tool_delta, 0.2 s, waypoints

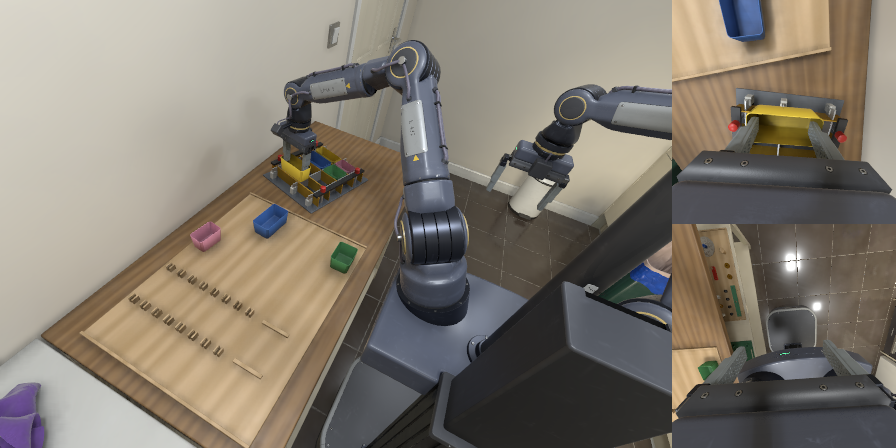R 498 411 581, 0 100 0, 90 0 -43, 110. L -43 571 831, 0 100 0, -75 0 66, 71. Base. Camera 695, 10 70 71, 99 -15 0

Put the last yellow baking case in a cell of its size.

R500500500500500500500 L470536501499500502502 B500500500
